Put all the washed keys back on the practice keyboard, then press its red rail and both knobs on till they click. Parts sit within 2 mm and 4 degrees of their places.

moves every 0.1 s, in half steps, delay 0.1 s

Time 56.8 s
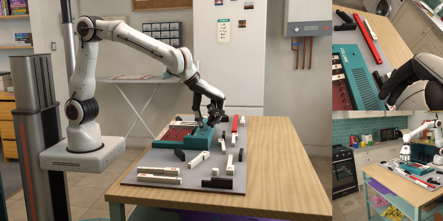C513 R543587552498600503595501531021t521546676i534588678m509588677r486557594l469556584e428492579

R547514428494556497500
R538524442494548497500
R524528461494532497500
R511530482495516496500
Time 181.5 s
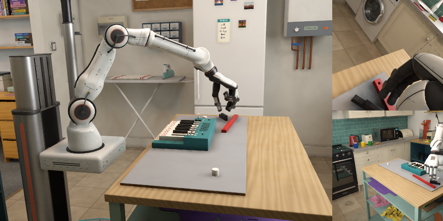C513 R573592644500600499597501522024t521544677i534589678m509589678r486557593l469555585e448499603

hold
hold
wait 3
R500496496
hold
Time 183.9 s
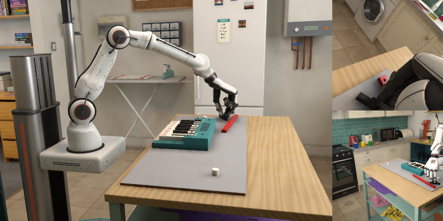C513 R573599645500600500598500522007t521553677i534581678m509582678r486558591l470556582e449500604

R497476499t501510497i499494498m500494498r500500496l501501496
R495452496502502499500r500501496
R488428482502510499500r500501496l500501497
R475416464500522500500r500501496l500501497
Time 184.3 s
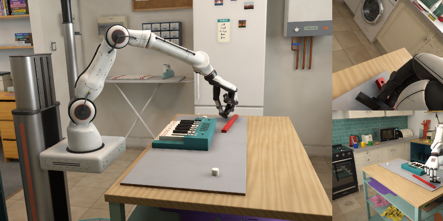C513 R573592644501600500598499520007t521553677i534581678m509581678r486558586l470557578e446498603

R459428438498538501500
R443452415498550501500r500501496l500501497
R434476402498560501500
R430490395499564503500
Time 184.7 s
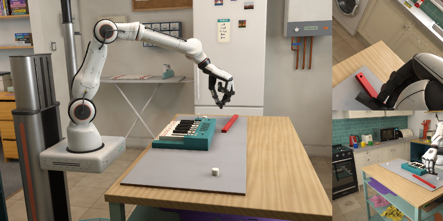C513 R563579629501600501599499488007t521553677i534580678m509581678r486559582l469558574e431492598

R429498393497564504500r499502498l500501498
R429500389495568503500
R431500392495566503500
R430500395497564504500
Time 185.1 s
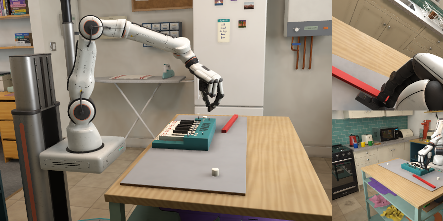C513 R548579606502600501581499442007t521553677i534580678m509581678r485561579l469560572e420489594

R428500391497566504500
R427500390496566505500
R431500392497566506500
R430500390498568505500
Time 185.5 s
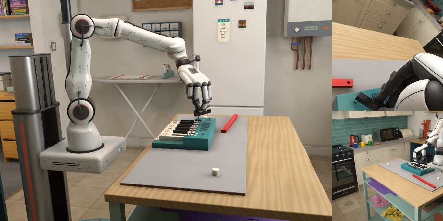C513 R533579583502600501544501410007t521553677i534580678m509581678r485561579l469560572e414488592

R432502394497566504500
R431504397496564505500
R438510409496556505500
R447518422497548504500
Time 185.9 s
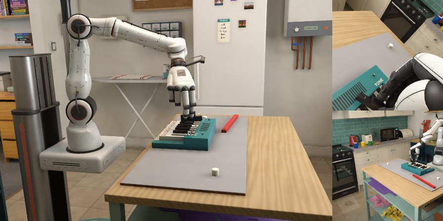C513 R518579560501600501497501400007t521553677i534580678m509581678r485561579l469560572e414488591

R465528446497532504500
R482532471497516504500
R490522487497508504500
hold
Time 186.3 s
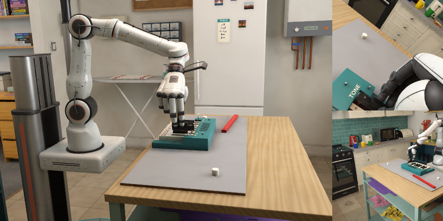C513 R512585551500600501476501403007t521553677i534580678m509581678r485561579l469560572e417489590

hold
hold
hold
hold
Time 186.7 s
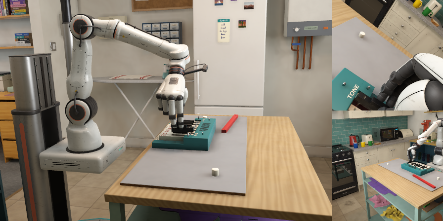C513 R512585550500600500476500403007t521553677i534580678m509581678r485561579l469560572e418489590

R498500501
hold
hold
Rt502510497m499494497
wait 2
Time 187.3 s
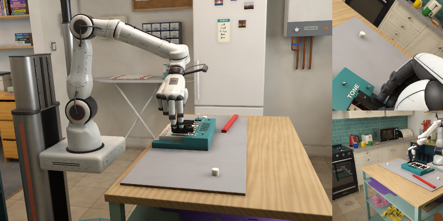C513 R511585551500600500476500403007t522552677i534580678m509581678r485561579l469560572e418489590

R500502504497502504500
R502506508497504506500
R501512506
R498516501
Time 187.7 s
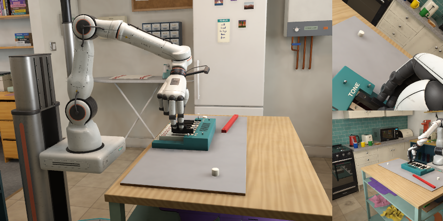C513 R512587552497600499474498403007t522552677i534580678m509581678r485561579l469560572e421489590

R497518499
R499516498t501508498i499496499m500496498
R499510498t500503499i500499499m500499499
Rt500499500i500501500m500501500
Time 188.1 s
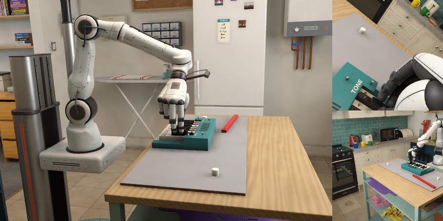C513 R512590552497600499474498403007t522552677i534581678m509581678r485561579l469560572e422489590

R497498499t500499500i500501500m500501500
Rt500498500i500502500m500502500
Rt500498500i500502500m500502500
Rt500496500i500503500m500503500
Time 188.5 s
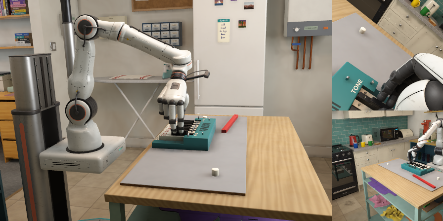C513 R512590552497600499474498403011t521550677i534583678m509583678r485561579l469560572e422489590

hold
Rt500496500i500502500
Rt500496500
Rt500496500r501500500l499500500
Rt501496501
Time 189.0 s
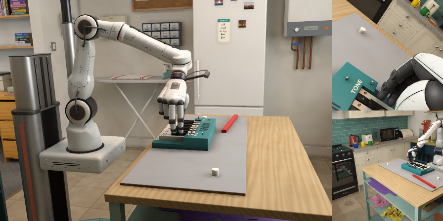C513 R512590551497600499474498403016t522548676i534586678m509585678r486561579l467560572e422489590

Rt501496501
hold
Rt500495501r499500500l501500500
R501498502t500492501i500504500m500503500r499499502l502498503
R506484506500496500500t500485501i499509500m500509500r500495505l501499504
R514472517500490500500t500484501i499508500m500508500r500497508l501499506
R534470541500478500500t500491501r500499505l502496506
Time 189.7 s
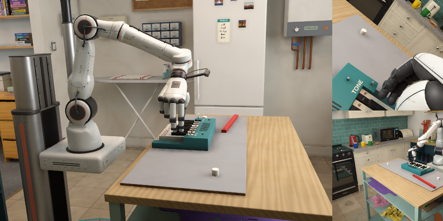C513 R513587553497600499478498403036t522536677i534593678m509593678r486557584l468558576e421489591

R555478561500464500500t500502500i500501500r500500504l502497505
R572488579502454499500t500505500r500500503l501499505
R577496585502452499500r500500503l500501504
R579498589503450496500r500500503l500500503
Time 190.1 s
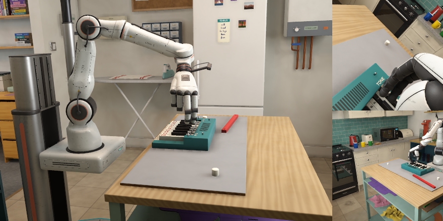C513 R528584569497600497509498400035t522538677i534594678m509594678r486557590l470556583e425490593

R579500589503448496500r500500503l500500502
R579500589503448498500r500500503
R581498588505450497500
R581498588504448495500
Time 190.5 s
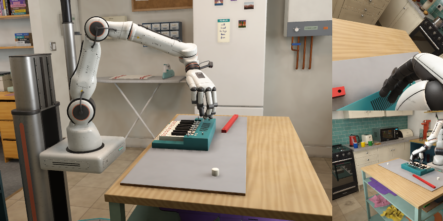C513 R546584589497600497546499411034t522538677i534594678m509594678r486557593l469556585e432492596

R577500585504448495500
R581498588504448495500
R580498586505450497500
R575504582505452497500
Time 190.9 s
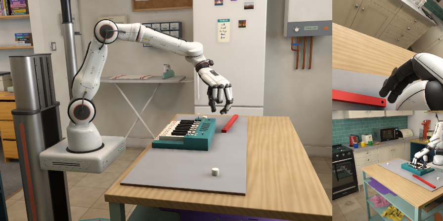C513 R564584609498600498577500436034t522538677i534594678m509594678r486557593l469556585e441495600

R569512574504456495500
R557526560504464495500
R543540545504472495500
R524544523504484495500
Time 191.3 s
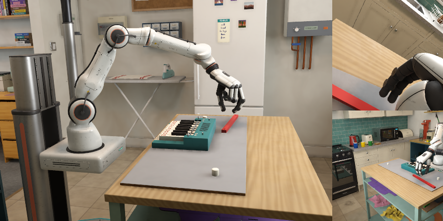C513 R577590623498600499592501460034t522538677i534594678m509594678r486557593l469556585e450501604

R506536506503494496500
R497520499
R499506498
hold
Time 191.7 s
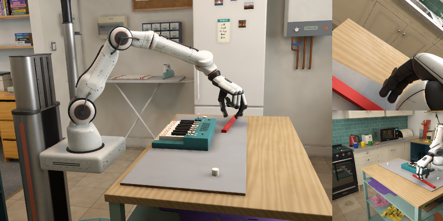C513 R578595624500600499593500462034t522538677i534594678m509594678r486557593l469556585e452502604

R498500497502500499500
R497498499
R497500499
R497512502
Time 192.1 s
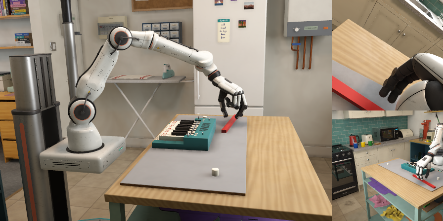C513 R578596624500600500593500462034t522538677i534594678m509594678r486557593l469556585e452501604

R495524503
R497528502502500499500
R497524499t500504500i500496500m500497500
R497516499t500506500i500494500m500495500
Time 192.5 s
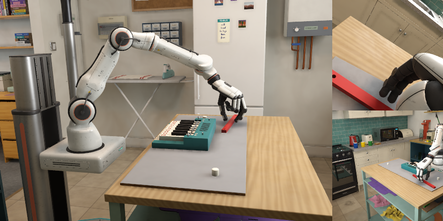C513 R578601624500600501593500462033t522539677i534594678m509594678r486557593l469556585e453502604

R497506499t500506500i500494500m500495500
Rt500505500i500494500m500495500
Rt500506500i500494500m500495500
Rt500506500i500499500m500495500
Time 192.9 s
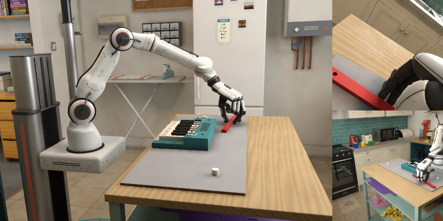C513 R578602625500600501593500462021t522544677i534586679m509587678r486557593l469556585e453502604

Rt500507499m500495500
Rt500509497i499495498m500497498
Rt502522492i498487496m499491495r500501497l501500497
Rt503535487i497481494m499485492r500500496l501501496
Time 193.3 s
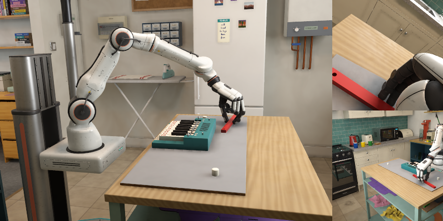C513 R578602625500600501593500462017t522546677i534585678m509585678r486557593l470556584e453502604

R499494498t504539485i497481494m499483492r500500496
R499478498t504538485i497481493r500500496l501501496
R495456496t504537485r500500496
R486430487r500501496l501501497
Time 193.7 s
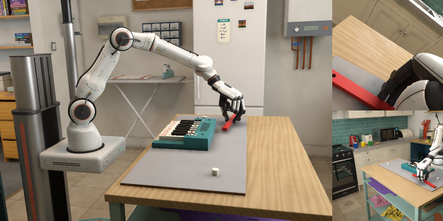C513 R578598624500600501593500462015t521548677i534584678m509585677r486557587l470557579e451501604

R471418473500498500500r500501496l500501497
R452428451500496500500
R433448430501494502500r499501496l500501497
R421474420499494503500
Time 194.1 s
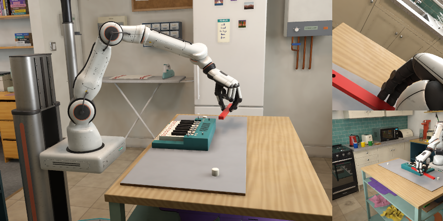C513 R568584614501600501594500465015t521548677i534584678m510585677r486558583l470558575e438494598

R416490416498494501500r499501497l500501497
R413498411499492503500
R414496413501494502500r500502498
R414496413499494503500
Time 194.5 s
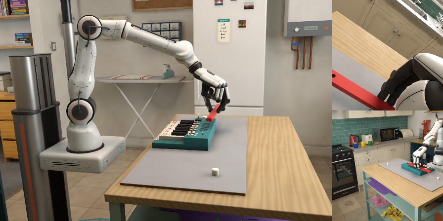C513 R550583596501600501595499470015t521548677i534584678m510585678r486559580l469559573e419489592

R414498413499494503500
R425502423499494503500
R431506431499494503500
R451510449
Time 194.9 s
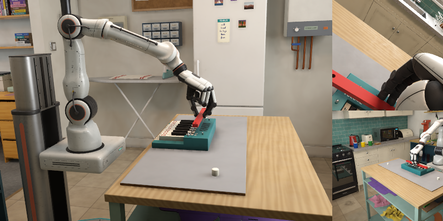C513 R533584579501600501597499475015t521548677i534584678m510585678r486560580l469559573e402488591

R469514469498498501500
R485510485
hold
hold
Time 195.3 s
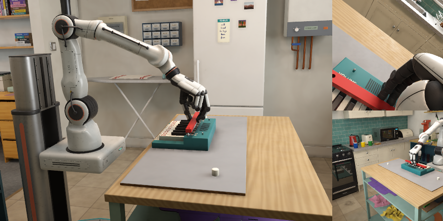C513 R529586575501600500597499476015t521548677i534584678m510585678r486560580l469559573e399488592

hold
R499502503499502498500t505537485r499501499
R497506504500506496500
R497510504
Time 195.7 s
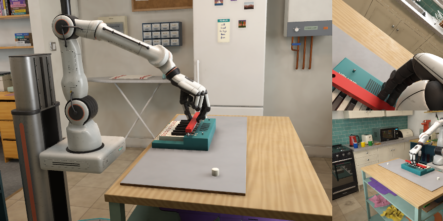C513 R529586575502600500597498474015t521548677i534584678m510585678r485561579l469559572e399488592

R498514501502502499500
R499518498
R499518498
R499518498
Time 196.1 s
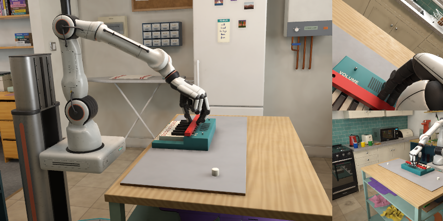C513 R529590575502600501596498473015t521548677i534584678m510585677r485561579l469559572e400488592

R497518499
R497526499500500500500
R497532499
hold
